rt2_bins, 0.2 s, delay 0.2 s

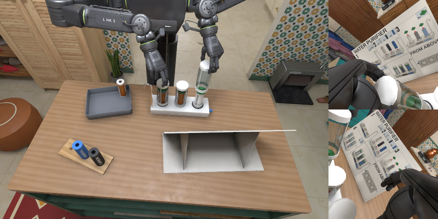R 467 38 248, 0 0 -100, 82 57 -1, 70, tips 13 -2 105, 20 80 106, 5 80 105, -8 33 56, -18 32 50. L 419 225 281, 0 0 -100, -89 -46 0, 49, tips 13 -8 105, 20 -70 105, 5 -70 105, -8 -36 47, -18 -35 43. Base. Camera 1012 85 775, -59 -3 -80, -6 100 2

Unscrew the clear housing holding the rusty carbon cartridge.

0 128 128 128 128 128 128 33 128 128 128 128 128 128 128 128 128 128 128 128 128 128 128 127 128 102 128 128 128 145 128 128 128 128 128 128 128 128 128 128 128 128 128 128 128 128 128 128
